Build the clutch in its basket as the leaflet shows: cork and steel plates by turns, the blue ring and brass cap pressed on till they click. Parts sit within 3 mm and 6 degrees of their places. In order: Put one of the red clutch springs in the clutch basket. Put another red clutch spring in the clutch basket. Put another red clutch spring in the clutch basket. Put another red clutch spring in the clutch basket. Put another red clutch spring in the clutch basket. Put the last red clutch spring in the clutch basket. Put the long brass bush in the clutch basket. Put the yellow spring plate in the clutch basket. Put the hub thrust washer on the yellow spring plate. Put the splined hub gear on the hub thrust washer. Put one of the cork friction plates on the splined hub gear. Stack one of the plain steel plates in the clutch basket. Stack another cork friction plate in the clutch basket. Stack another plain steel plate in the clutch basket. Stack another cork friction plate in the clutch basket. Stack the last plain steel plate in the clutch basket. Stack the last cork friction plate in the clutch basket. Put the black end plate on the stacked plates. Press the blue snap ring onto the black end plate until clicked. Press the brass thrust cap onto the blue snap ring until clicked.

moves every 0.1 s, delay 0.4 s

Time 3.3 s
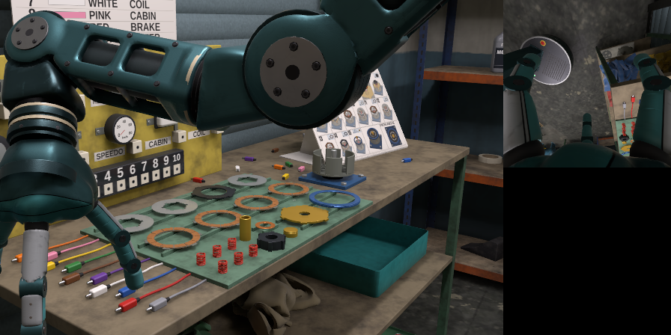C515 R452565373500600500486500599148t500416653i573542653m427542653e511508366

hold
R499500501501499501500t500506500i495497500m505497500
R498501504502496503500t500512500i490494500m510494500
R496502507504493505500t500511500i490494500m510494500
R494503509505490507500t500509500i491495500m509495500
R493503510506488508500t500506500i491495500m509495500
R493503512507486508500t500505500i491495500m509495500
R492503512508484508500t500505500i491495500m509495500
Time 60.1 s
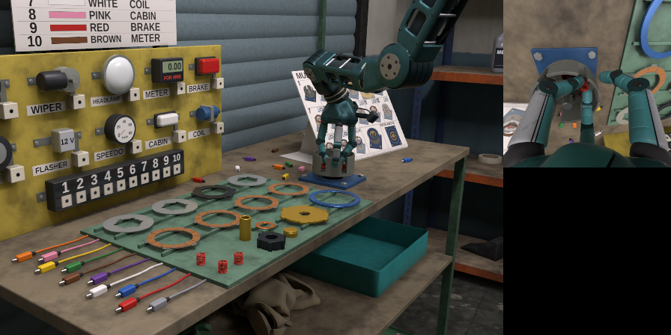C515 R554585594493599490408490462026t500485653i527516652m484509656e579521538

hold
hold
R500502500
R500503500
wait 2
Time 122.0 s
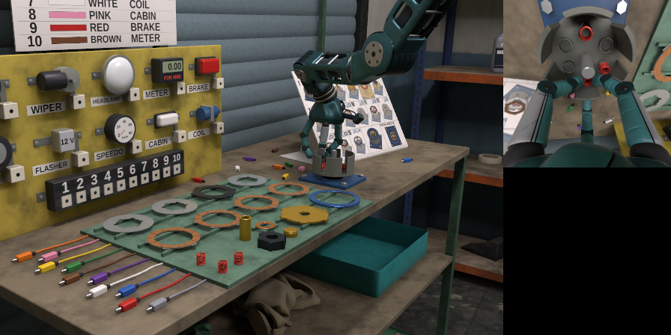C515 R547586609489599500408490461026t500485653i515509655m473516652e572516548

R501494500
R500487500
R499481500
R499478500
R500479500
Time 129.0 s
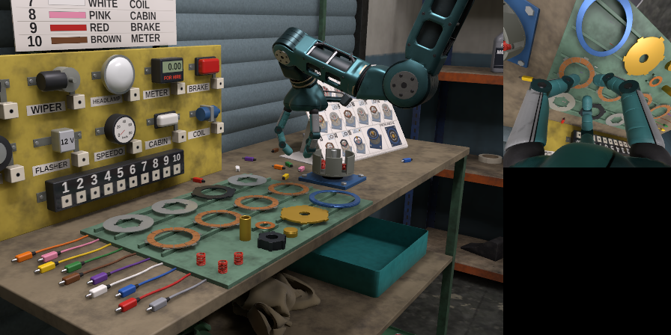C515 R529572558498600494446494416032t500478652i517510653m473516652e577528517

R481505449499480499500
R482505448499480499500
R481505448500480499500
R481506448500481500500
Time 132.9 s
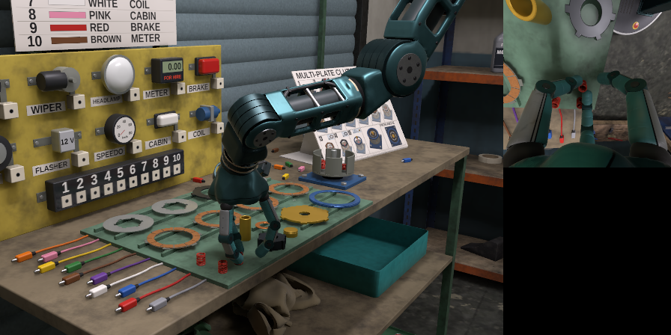C515 R497593469509600500550495413026t500483653i525514652m484509653e557517483

Rt500504499m503498500
hold
Rm503498500
R500500500t500502500m504498499
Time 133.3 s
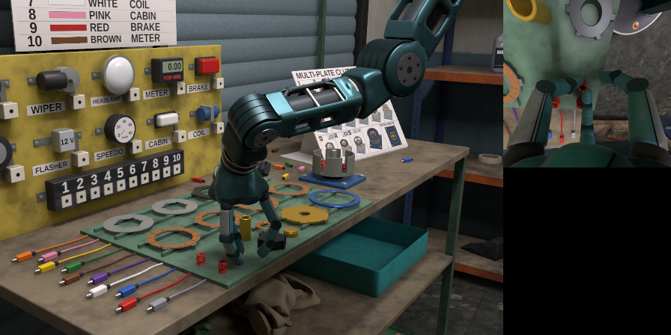C515 R497593469509600500550495413026t500484652i526515652m485509654e557517483

R500497500
R500493500
R500490500
R501488501
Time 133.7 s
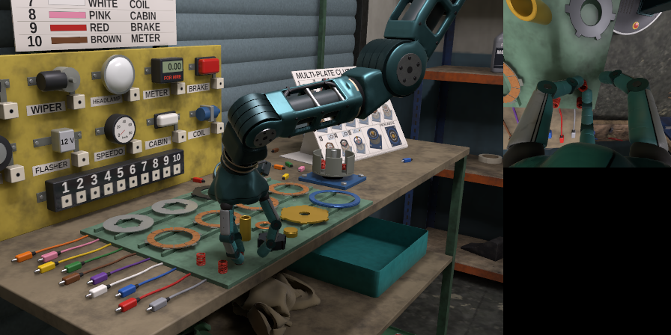C515 R497593469509600500550495413025t500484653i526515652m485509655e557517483

R503486506500501500500
R506485513500504500500
R510484523500508500500
R514484531500511500500
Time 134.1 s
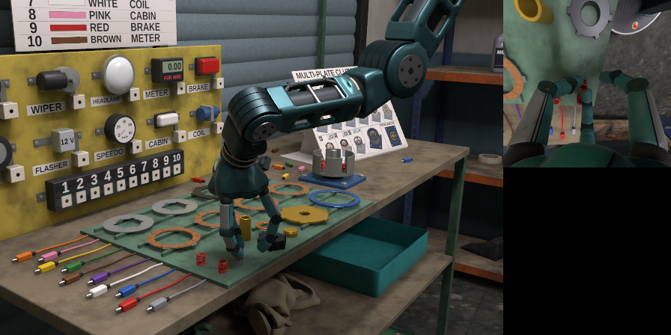C515 R497590469509600500550495413025t500484653i526515652m485508655e559518484

R517485539500513500500
R518487544500515499500
R518489546500517499500
R517491545500517500500
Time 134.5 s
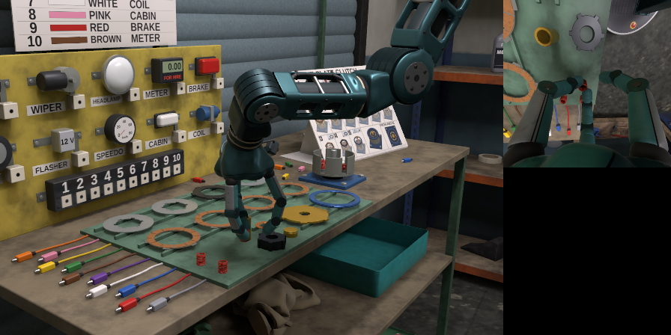C515 R501583478508600499541495409025t500484653i526515652m485508655e564522489

R516492545500517500500
R515493545500518500500
R514494546500518499500
R514496547500518499500
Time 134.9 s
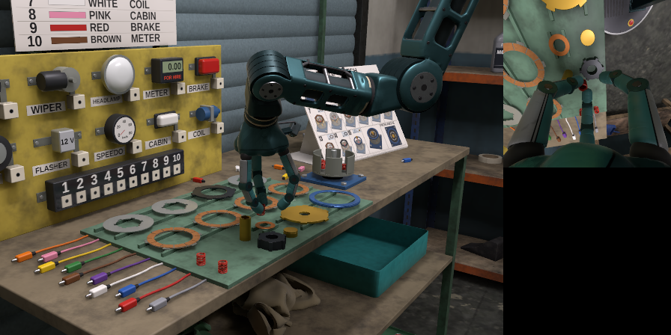C515 R509578496507600496519495402025t500484653i526515652m485508655e571527498

R513496548500519500500
R512496549501519500500
R511496550501519500500
R510497552500520500500
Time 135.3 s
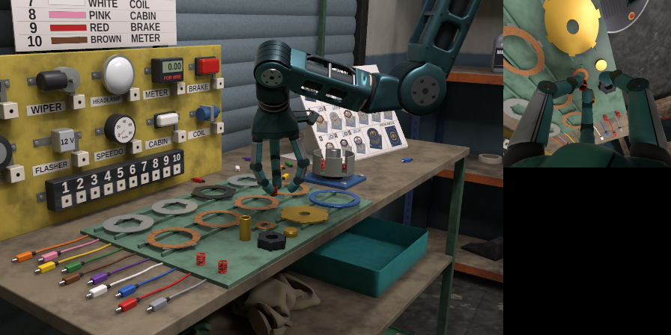C515 R515576515506600493493494400025t500484653i526515652m485508655e575528504

R511497553500520500500
R513497554501520500500
R517497554501519500500
R521498553500519500500
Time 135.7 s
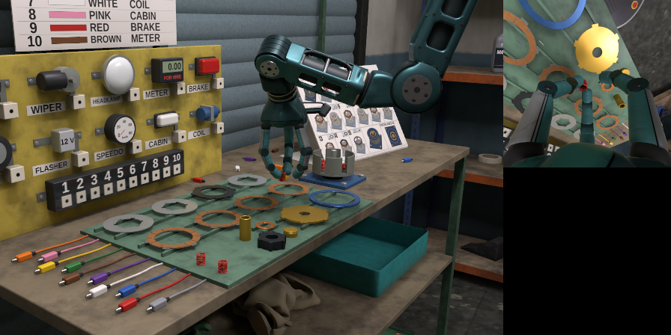C515 R519574536504600491466493406025t500484653i526515652m485508655e575528511

R526498550500519500500
R529498548501519500500
R531498545501519500500
R532499542501518500500
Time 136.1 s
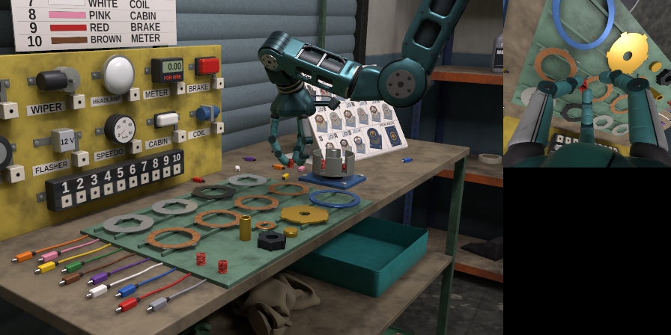C515 R525573555501600490444493417025t500484653i526515652m485508655e573527517

R532500540501518500500
R531500538501517500500
R528501534500515500500
R524502527500513500500
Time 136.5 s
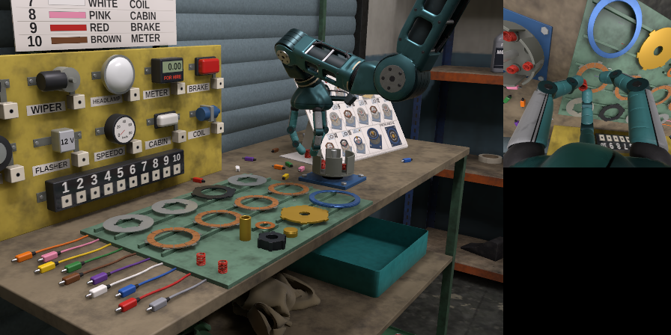C515 R539573577498599490422492438025t500484653i526515652m485508655e575525528

R519503517501509500500
R513503508501506500500
R507503502
R502503500
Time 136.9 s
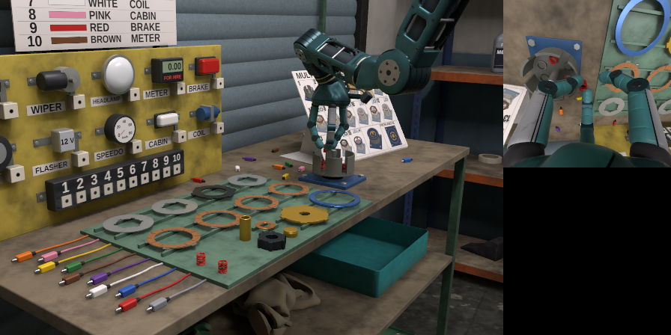C515 R551573591495599491410491457025t500484653i526515652m485508655e577523536

hold
hold
hold
hold
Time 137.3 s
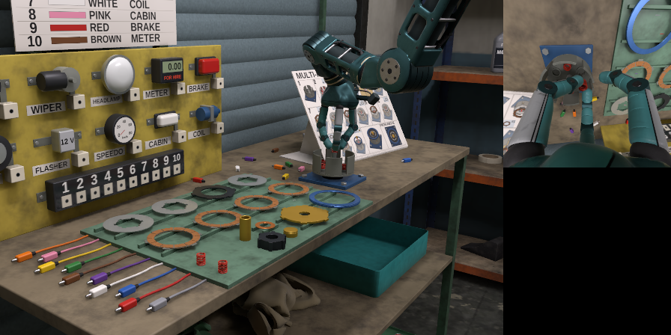C515 R554574593494599492408492462025t500484653i526515652m485508655e578523537

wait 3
R499503501500500501500
R499506502500500502500
R499510501
R500512500
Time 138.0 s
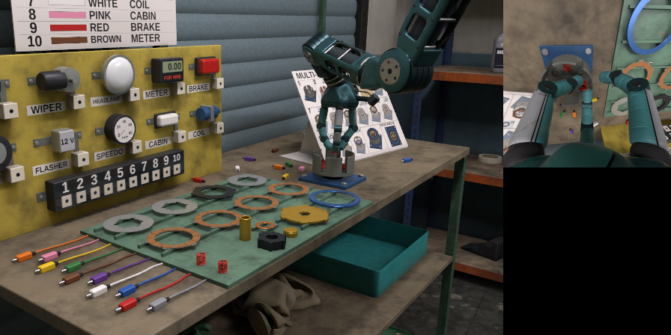C515 R554575593494600492408492462025t500484653i526515652m485508655e578523537

R500515500
R500517500
R500514500
R500510500
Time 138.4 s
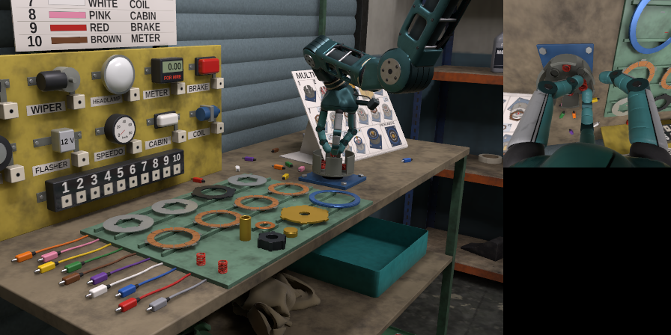C515 R554578593493599492408490462025t500484653i526515652m486508655e579523537

R500506500
R500504500
R500503500
R500502500
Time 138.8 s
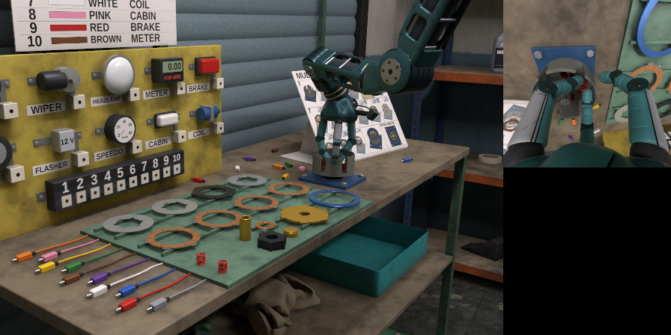C515 R554584593493599492408490462025t500484653i526515652m486508655e579523537

hold
R500501500
hold
hold
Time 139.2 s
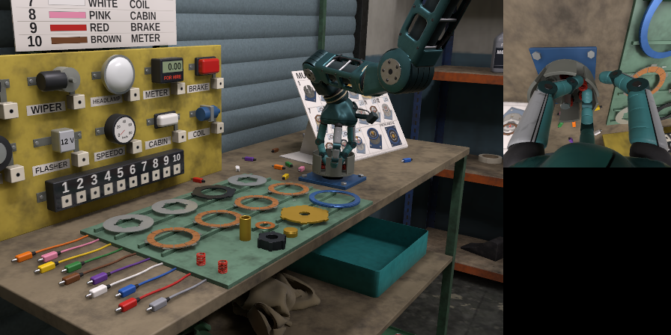C515 R554585593493599492408490462025t500484653i526515652m486508655e579523537

hold
R500501500
R500502500
hold
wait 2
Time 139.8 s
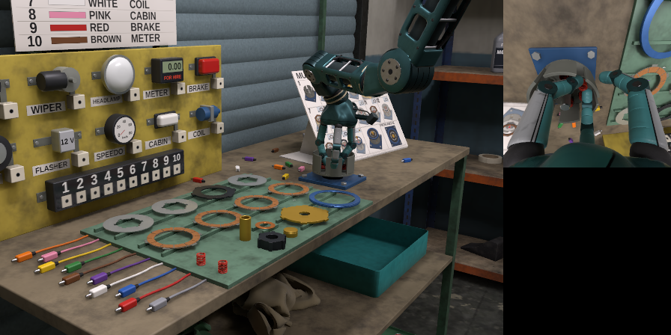C515 R554586593493599492408490462025t500484653i526515652m486508655e579523537

hold
hold
R500499499
R500498499
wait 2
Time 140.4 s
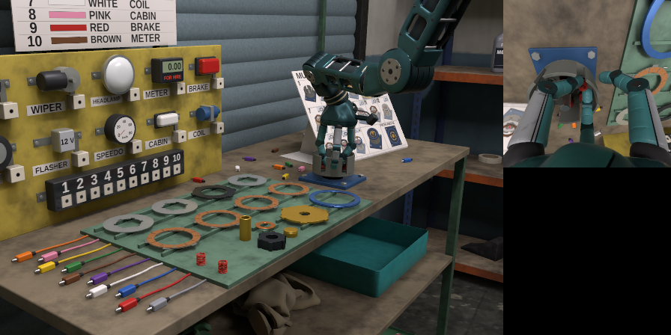C515 R554586593493599492408490462025t500484653i526515652m486508655e579523537

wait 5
R499501500
R499502500
R500502500
hold
R500501500
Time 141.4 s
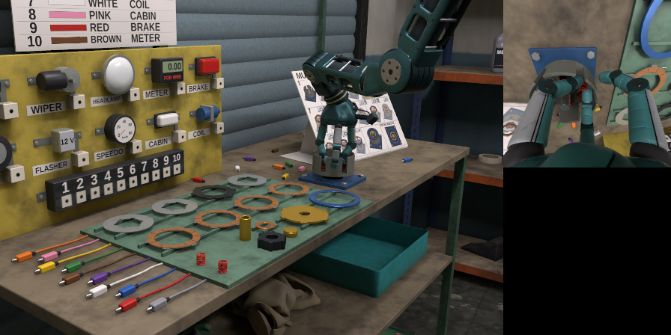C515 R554586593493599492408490462025t500484653i526515652m486508655e579523537

hold
hold
R500499500
R500498500
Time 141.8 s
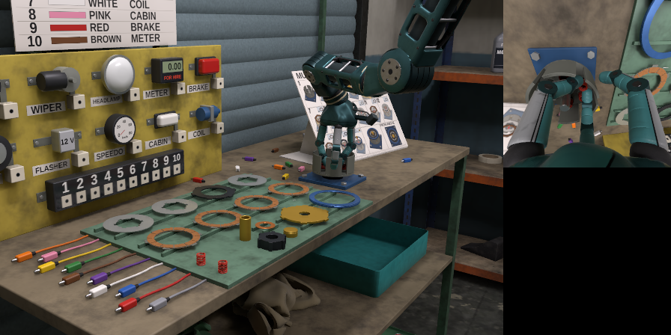C515 R554586593493599492408490462025t500484653i526515652m486508655e579523537

hold
hold
hold
hold
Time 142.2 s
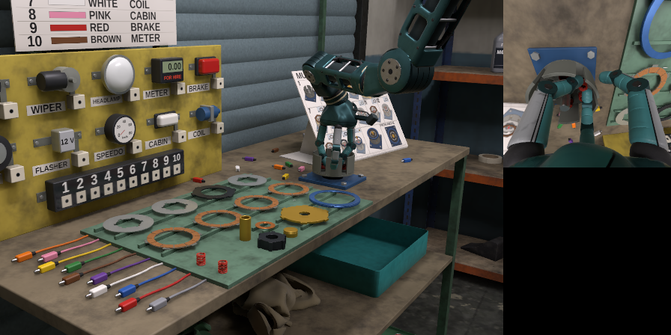C515 R554586593493599492408490462025t500484653i526515652m486508655e579523537

hold
hold
hold
R499501500
R499502500
R500502500
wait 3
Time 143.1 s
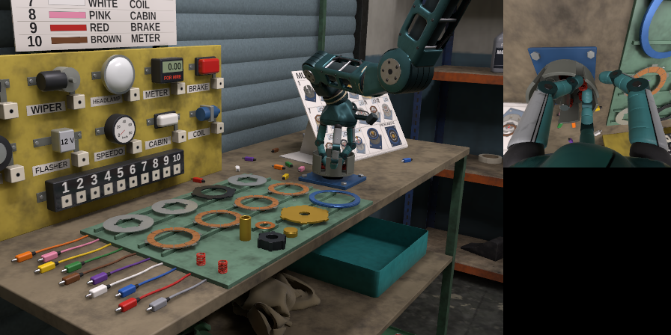C515 R553586593493599492408490462025t500484653i526515652m486508655e579523537

hold
R500499500
R500498500
hold
R501499500
hold
